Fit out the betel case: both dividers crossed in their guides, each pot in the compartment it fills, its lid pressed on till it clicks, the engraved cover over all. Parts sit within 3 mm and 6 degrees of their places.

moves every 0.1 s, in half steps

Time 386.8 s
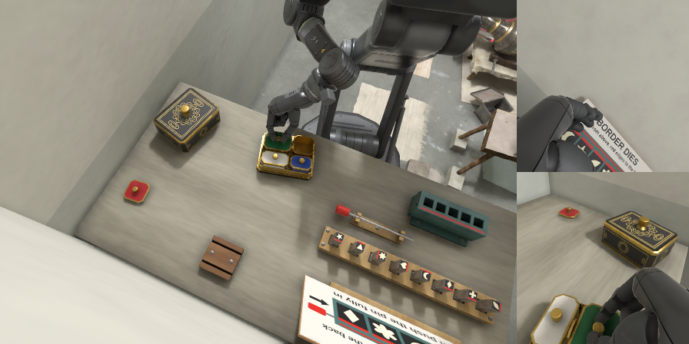C566 R516682357490588454402500520001t516535624i516558625m507545563r490543556l478542551e534661449 L654621289401498487487504599096t515512623i521394624m504394625r487393622l472396602e702656389

R498500498502500500500
hold
R497502496
hold
hold
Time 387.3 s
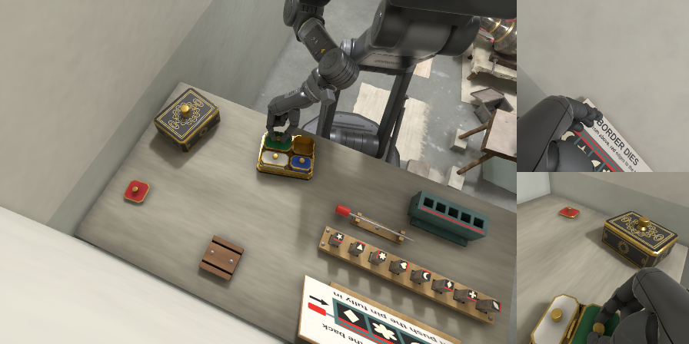C566 R516682357491588454402500520001t516535624i516558625m507545563r490543556l478542551e534661449 L654621288401498487487504599096t515512623i521394624m504394625r487393622l472396602e702656389

hold
R498502498502500500500t500507498i501493498
Rt499500500i500500501
Rt500499500i500501500
Rt500498500i500501500
Rt500498500i500502499
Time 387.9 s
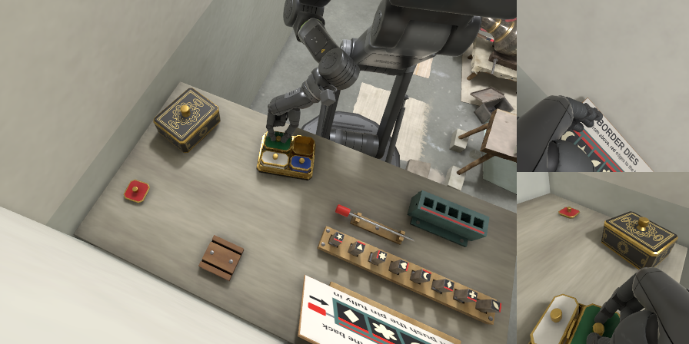C566 R516682357491589455402500520004t516534624i516560625m507545563r490543556l478542551e534661448 L654621288401498487487504599096t515512623i521394624m504394625r487393622l472396602e702656389

Rt500497500i500503500
Rt500496500i499504500
Rt500495500
hold
Rt499496500
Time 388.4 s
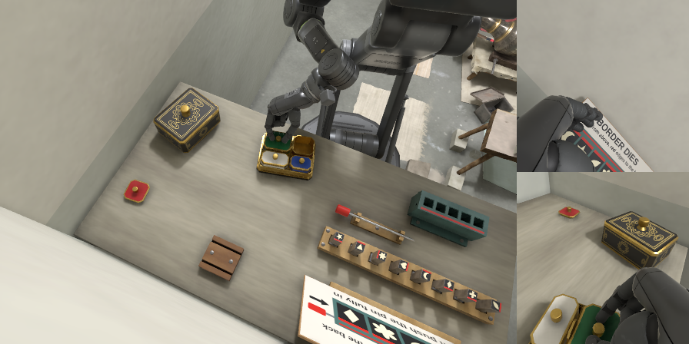C566 R516682357491589455402500520008t516530624i515562625m507545563r490543556l478542551e534661448 L654621288401498487487504599096t515512623i521394624m504394625r487393622l472396602e702656389

R496492497t499497501
R487476494i499503500
R462468487t500498500i500504500m500500502r500499502l500499501
R430476477500502500500t500499500i500503500m500499507r500498506l501498505e462494473
R409484466500504500500m500499505r500499505l500499504e453490466
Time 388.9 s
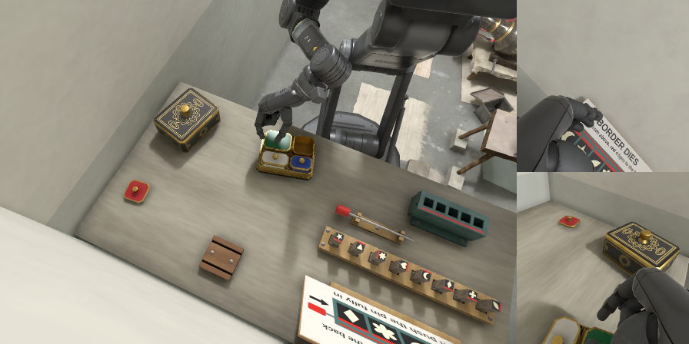C566 R508677354490589455402500521014t515527624i515566625m507544565r490542558l478540552e530661444 L654621288401498487487504599096t515512623i521394624m504394625r487393622l472396602e702656389

R400488463m500498505r500499503l501499506e453488464
R399490465502504500500m500498504r500498504e455486464
R401492465l501499504e457486463
R400494463500504500500m500500502r500499503l500500502e459484463
R399498465500504500500m500501502e461482461
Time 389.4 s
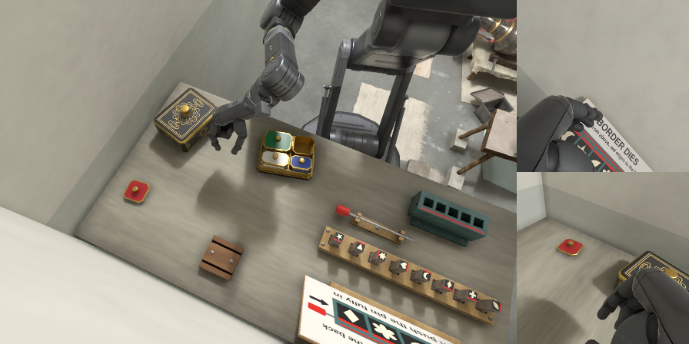C566 R483675345490589456403500524013t515526624i515567625m507541571r490539564l479539559e517657434 L654621288401499487487504599096t515512623i521394624m504394625r487393622l472396602e702656390

R399498465500504500500r500501501e461480461
R399498465500504502500r500501501e462478457
R403502464500504502500m499501501e466476454
R400506463r500500501e467474452
R399510465500504500500m500501501e469472448
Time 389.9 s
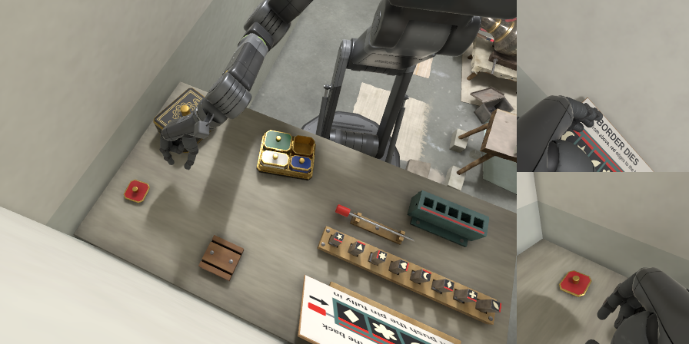C566 R455675335488589457404500527014t515526624i515567625m506543573r490540566l479539559e507650421 L654621288401499487487504599096t515512623i521394624m504394625r487393622l472396602e702656390

R401514465m500501501e472470443
R407518466500504502500e476468441
R411522467
R430524475500502502500
R460526485500502502500
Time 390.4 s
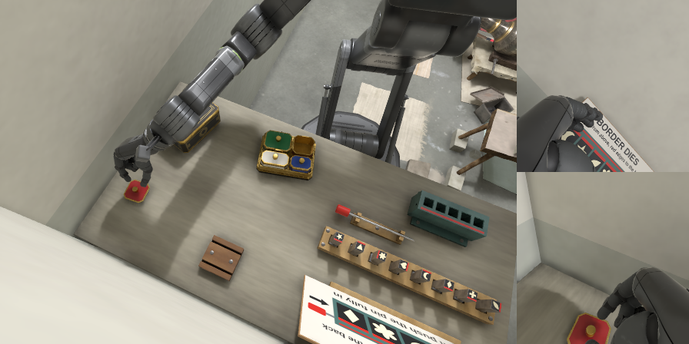C566 R427681325487590457405501530014t515526624i515567625m506544574r490540566l479539559e501641405 L654621288401499487487504599096t515512623i521394624m504394625r487393622l472396602e702656389

R483520494
R498508498
hold
hold
hold
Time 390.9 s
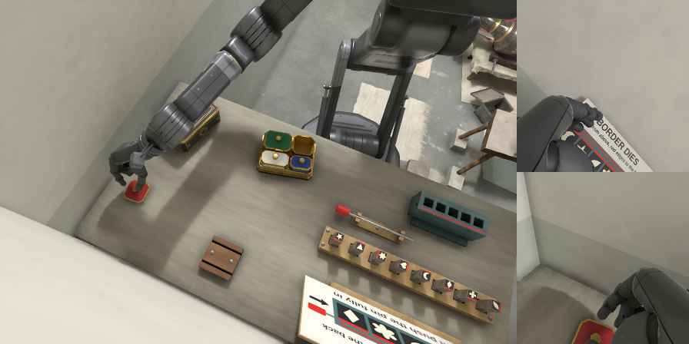C566 R425684324486589457405500531014t515526624i515567625m506544574r490540566l479539559e501640402 L654621288401499487487504599096t515512623i521394624m504394625r487393622l472396602e702656389

hold
hold
R504498501
hold
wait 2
R502512502
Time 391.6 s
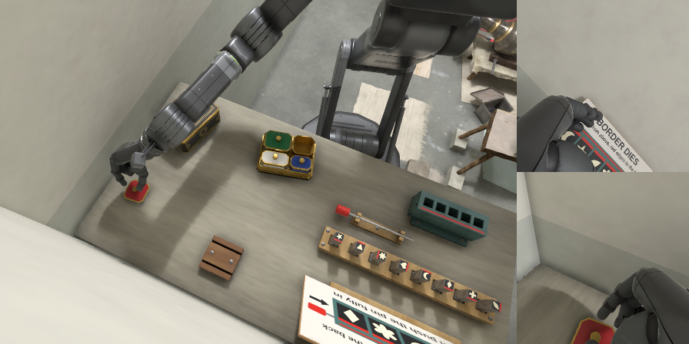C566 R425685324486589457405500531014t515526624i515567625m506544574r490540566l479539559e501640402 L654621288401499487487504599096t515512623i521394624m504394625r487393622l472396602e702656389

R502528502498502500500
R502530502
R502524502
R502512502
hold
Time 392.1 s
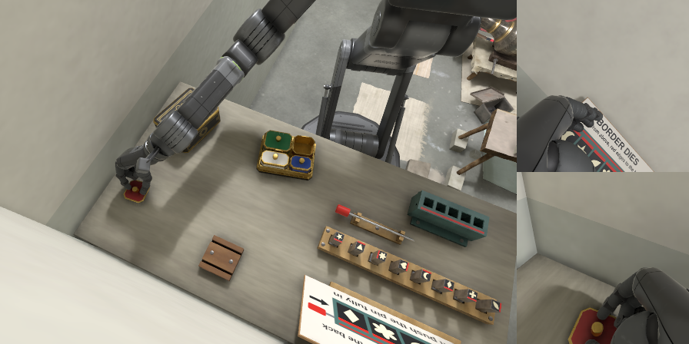C566 R425691324486589457405500531014t515526624i515567625m506544574r490540566l479539559e503642401 L654621288401499487487504599096t515512623i521394624m504394625r487393622l472396602e702656389

hold
Rt500505500i500496500
hold
Rt500505500i500496500
Rt499504500i500495500
Rt499504500
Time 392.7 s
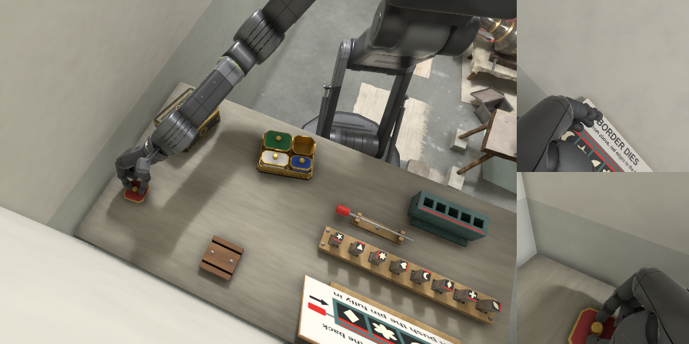C566 R425691324486589457405500531005t515532624i515561625m506544574r490540566l479539559e503642401 L654621288401499487487504599096t515512623i521394624m504394625r487393622l472396602e702656389

Rt500504500i501495500
Rt500504500i501495500
Rt500501499i500498499
Rt501506498i501494498m500500499r500500499l500500499
Rt501512496i501489496m500500497r500500497l500500497
R502498500t501515495i502487495l501500497
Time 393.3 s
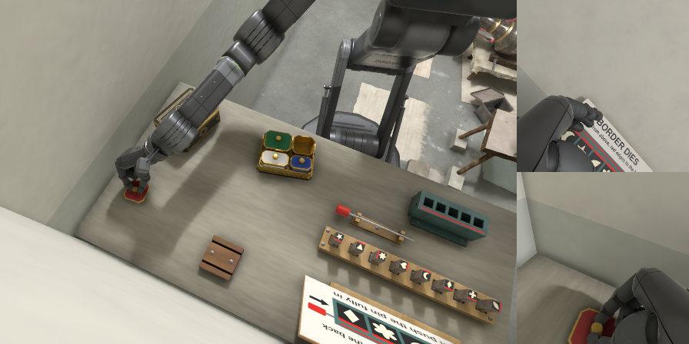C566 R425691324486589457405500531002t515535624i516558625m506544573r490540564l478539558e503642401 L654621288401499487487504599096t515512623i521394624m504394625r487393622l472396602e702656389

Rm500500497r500500497
R502492500i502487495m500500497r500500497l501501498
R502482500m500500497r500500497l501501498
R500472500t502511496i502489496m500500497r500500497l500500498
R500466502t501507498i501493498m500500497r500500497l500500498
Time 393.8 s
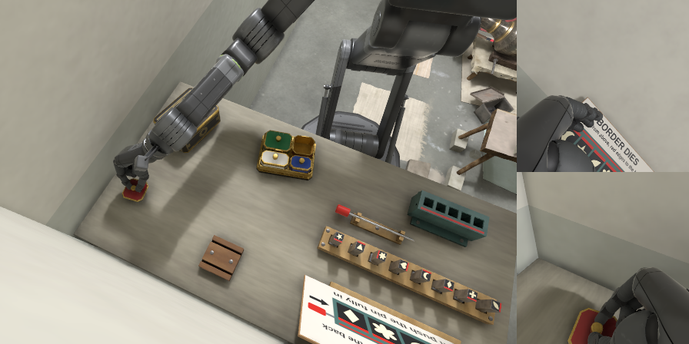C566 R425687324486589457405500532001t515535624i516558625m506544568r491540560l479540554e502641402 L654621288401499487487504599096t515512623i521394624m504394625r487393622l472396602e702656389

R500466502t501506499i501495499m500500497l500500498
R502470502m500500497r500501499
R502480500l500501499
Rr499502500
hold
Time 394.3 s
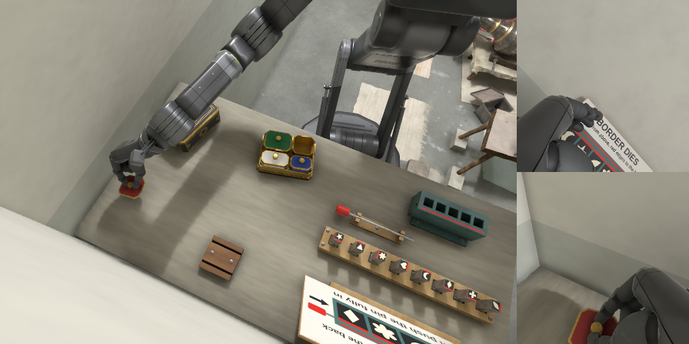C566 R425683324486589457405500531002t515535624i516559626m506544565r490542558l479541552e501641403 L654621288401499487487504599096t515512623i521394624m504394625r487393622l472396602e702656389

hold
R502496502
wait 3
R513480504
R529462508500498502500
R550452514e499514540
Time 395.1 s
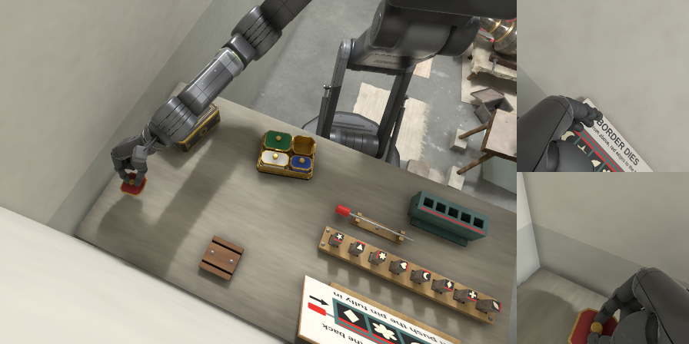C566 R428679325486589457405500531002t515535624i516559626m506544565r490542558l478541552e501642406 L653621288401499487487504599096t515512623i521394624m504394625r487393622l472396602e702656389

R571450519500496500500t502507497i501492497r500501499
R586462525t502509497i501490497m500500499
R596480528500498500500t502510497i502489496r500501498l500501499
R600492527500496500500t502512496i502489496m500501498
R600498527t501513496i502487496e530528542
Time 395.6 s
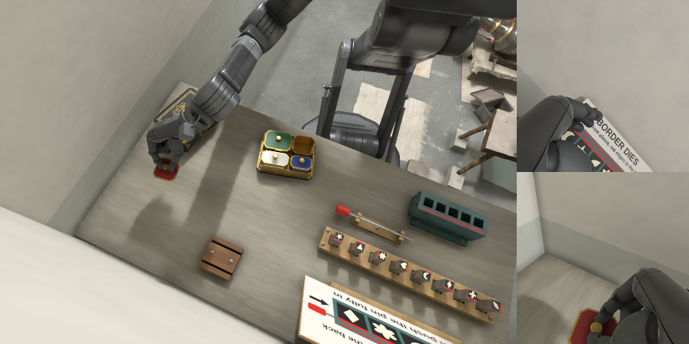C566 R451671332486589456404499528002t516535624i516558625m506545564r490543557l478542551e506650419 L654621288401499487487504599096t515512623i521394624m504394625r487393622l472396602e702656389

R602500527500498500500t502514495i502487495e531524538
R602500527502496500500e533524534
R602500527e536524532
R600500527500498500500e536522528
R600500527500498500500e538520527
